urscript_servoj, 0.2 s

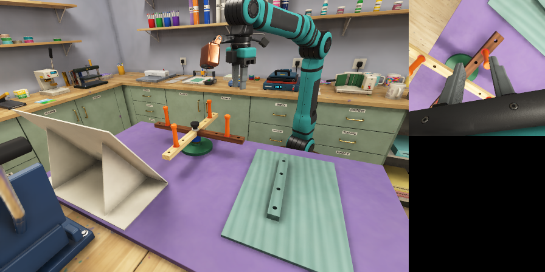R joints 17 2 79 0 99 14, 638 -175 270, 1 0 -100, 51 86 0, 34. Camera 1284 119 440, -72 -51 -47, -56 83 -5
servoj([0.2959, 0.0344, 1.3752, 0.0026, 1.7228, 0.2417])
rq_move(175)

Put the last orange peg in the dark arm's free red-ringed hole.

servoj([0.2956, 0.0312, 1.3777, 0.0029, 1.7264, 0.2417])
